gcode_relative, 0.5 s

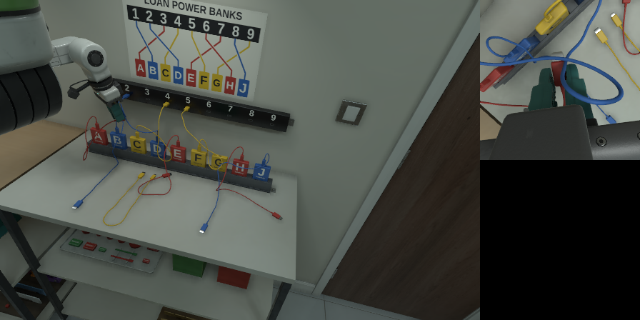R 785 162 1092, 26 -9 -96, -50 -86 -5, 15. Base. Camera 53 -379 1549, 81 10 -58, 21 -97 13

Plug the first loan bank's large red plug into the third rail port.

G91 G1 X98.0 Y-14.5 Z13.3 A-3.9 B-2.3 C27.5 S0.0
